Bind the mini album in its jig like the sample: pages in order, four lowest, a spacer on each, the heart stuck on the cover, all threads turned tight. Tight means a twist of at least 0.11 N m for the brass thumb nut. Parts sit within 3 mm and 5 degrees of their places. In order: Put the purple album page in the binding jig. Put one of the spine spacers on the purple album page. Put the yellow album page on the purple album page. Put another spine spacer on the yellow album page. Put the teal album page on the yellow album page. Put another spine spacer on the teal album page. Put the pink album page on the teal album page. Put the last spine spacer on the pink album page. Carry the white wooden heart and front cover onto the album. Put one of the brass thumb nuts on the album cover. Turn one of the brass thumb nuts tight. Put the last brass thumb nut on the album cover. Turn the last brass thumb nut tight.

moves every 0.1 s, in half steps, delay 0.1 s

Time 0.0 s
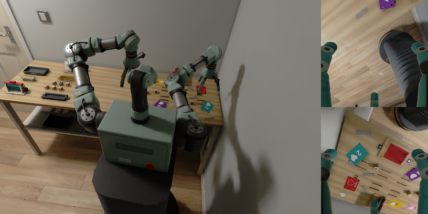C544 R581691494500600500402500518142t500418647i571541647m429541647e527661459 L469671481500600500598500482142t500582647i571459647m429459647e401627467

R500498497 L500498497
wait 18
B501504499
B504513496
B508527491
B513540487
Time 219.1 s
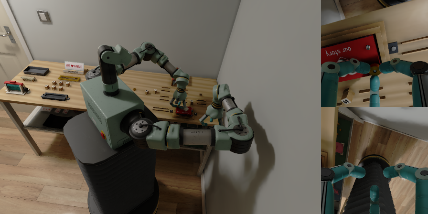C544 R581707430500600500466500406036t500474633i523513633m478513633e579645359 L544740499500600500401500484021t500519632i515491632m485491632e486650524

Lm499499500
Lt500500501
hold
L496498501500474500500t500500501m499500501
L494498499500428500500
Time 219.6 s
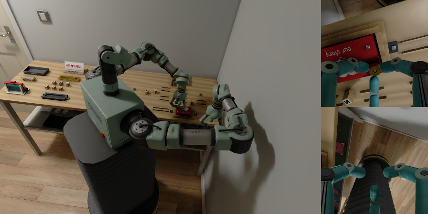C544 R581708430500600500466500406036t500474633i523513633m478513633e579645359 L544740499500600500402500483023t500520633i517490632m483490632e486650524

L494498499500384500500
L496496498500360500500
L497496500500352500500
L498498501500350500500
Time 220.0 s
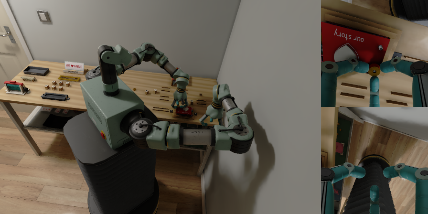C544 R581708430500600500466500406036t500474633i523513633m478513633e579645359 L544740499500600500436500423023t500520633i517490632m483490633e485651525

L498498501500348500500
L498498501500348500500
L496498501500348500500e496524505
L497498500500350500500
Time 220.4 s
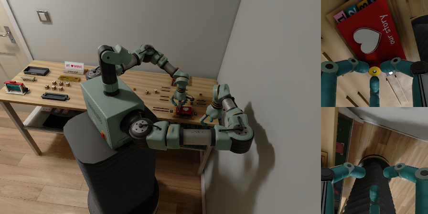C544 R581708430500600500466500406036t500474633i523513633m478513633e579645359 L544740499500600500506500400023t500520633i517490632m483490633e485653526

L496498501502350499500
L497496500502350499500
L494498499500350500500
L497496500500350500500
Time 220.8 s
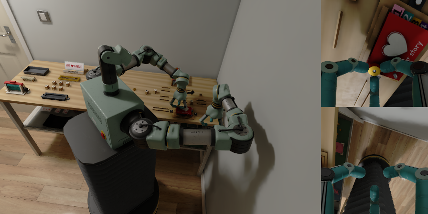C544 R581708430500600500466500406036t500474633i523513633m478513633e579645359 L544740499500600500585500448023t500520633i517490632m483490633e483657527

L497498500500348500500
L497498500500348500500e497536502
L497498500500348500500
L497498500500350500500
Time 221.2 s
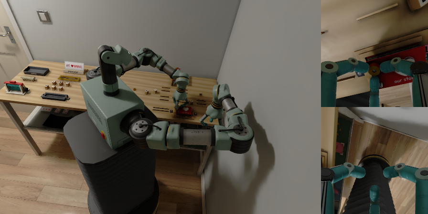C544 R581708430500600500466500406036t500474633i523513633m478513633e579645359 L544740499500600500598500520023t500520633i517490632m483490633e483660528

L497498500500350500500
L497498500500350500500
L497498500500350500500
L497498500500350500500
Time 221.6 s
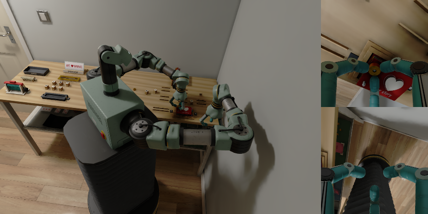C544 R581708430500600500466500406036t500474633i523513633m478513633e579645359 L544740499500600500539500592023t500520633i517490632m483490633e481667528

L497496500500350500500
L496498501500348500500
L497496500500348500500
L496498501500348500500
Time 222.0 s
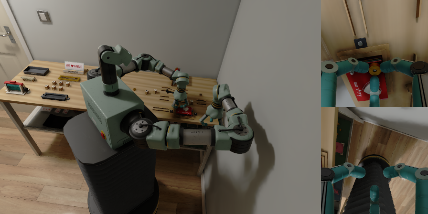C544 R581708430500600500466500406036t500474633i523513633m478513633e579645359 L544740499500600500456500590023t500520633i517490632m483490633e480672528

L498498501500350500500t500495500i496502501m505503500
L498498501500350500500
L497498500t500495499i496502500
L497498500500486500500t500500499i499501499m501501499
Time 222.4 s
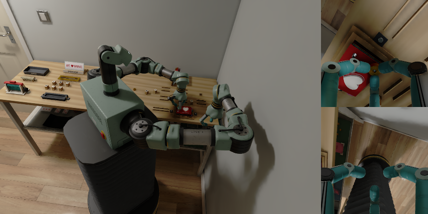C544 R581708430500600500466500406036t500474633i523513633m478513633e579645359 L544740499500600500407500536017t500516633i514491633m486492633e479676528

L496498498500572500500t500497497i495503496m505503496
L497498500500622500500
L497498500500636500500
L497498500500640500500i496503498
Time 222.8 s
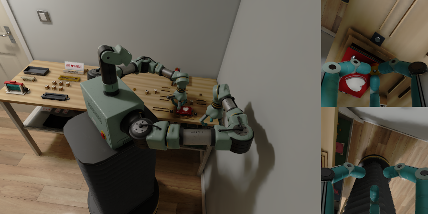C544 R581708430500600500466500406036t500474633i523513633m478513633e579645359 L544740499500600500423500564016t500516632i513492632m486492633e480675528

L497498500500640500500
L497498500500640500500
L497498500500640500500
L497498500499640498500
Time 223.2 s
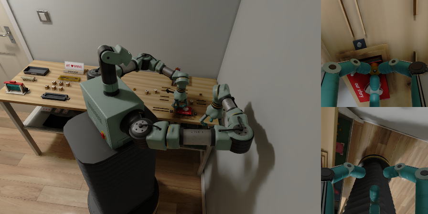C544 R581708430500600500466500406036t500474633i523513633m478513633e579645359 L544740499500600500492500600016t500516632i513492632m486492633e481670528

L497498500499640498500
L497498500499640498500
L497498500502640499500
L497498500502640499500
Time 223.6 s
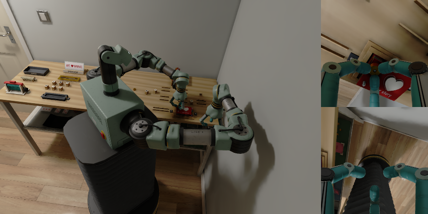C544 R581708430500600500466500406036t500474633i523513633m478513633e579645359 L544740499500600500566500576016t500516632i513492632m486492633e481665528

L497498500500640500500
L497498500500640500500
L497498500500640500500i497504497m505503497
L497498500500640500500
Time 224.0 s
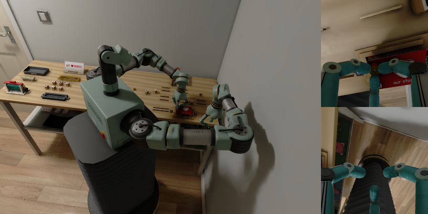C544 R581708430500600500466500406036t500474633i523513633m478513633e579645359 L544740499500600500600500496016t500516632i513492632m486492633e483659527

L497498500500640500500t500496498i495505496m506504496
L497498500500640500500
L497498500500616500500t500494498i494505496m507505495
L496498498500574500500t500494497i493506495m508505494
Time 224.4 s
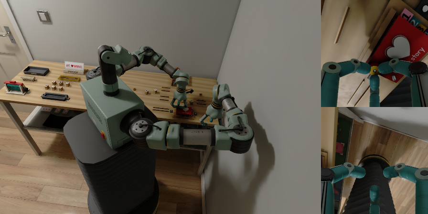C544 R581708430500600500466500406036t500474633i523513633m478513633e579645359 L544740499500600500574500433016t500516632i513492632m486493633e483657527

hold
Lt500493496i492507494m509506493
Li491508493m510507492
hold
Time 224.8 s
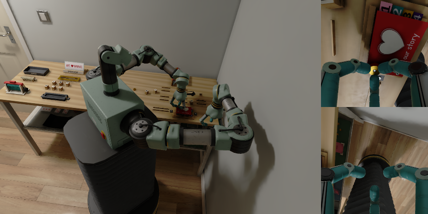C544 R581708430500600500466500406036t500474633i523513633m478513633e579645359 L544740499500600500557500418016t500516632i513492632m487492633e484655526

L497498500500502500500t500492495i490509492m511508491
L497498500500522500500
L497498500500544500500t500490495i488509491m513508490
L496498498500562500500
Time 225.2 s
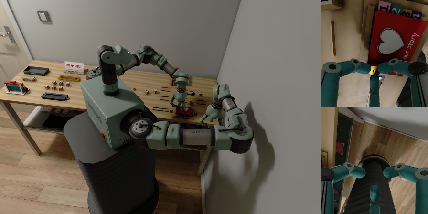C544 R581708430500600500466500406036t500474633i523513633m478513633e579645359 L544740499500600500552500415016t500516632i513492632m486492633e484655526

L496498498500568500500t500489494i487510490m514509489
L496500498500570500500t500489493i487511489m515510488
L496500498500570500500
L496500498500570500500t500488492i486512487m516511486
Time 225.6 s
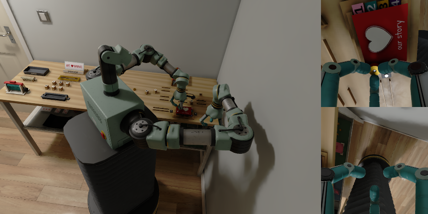C544 R581708430500600500466500406036t500474633i523513633m478513633e579645359 L544740499500600500512500401016t500516632i513491632m486492633e484654526

L496500498500570500500
L496500498500572500500t500487492i484513486m517511485
L496500498500572500500
L496500498500572500500
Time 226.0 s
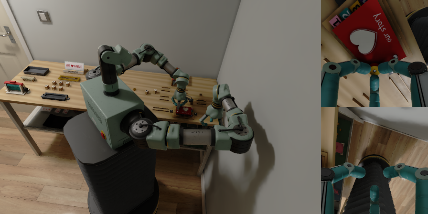C544 R581708430500600500466500406036t500474633i523513633m478513633e579645359 L544740499500600500472500404016t500516632i513491632m486492633e485652526

L496500498500572500500
L496500498500572500500
L497500500500568500500
L496500501500556500500i486514487m519510485
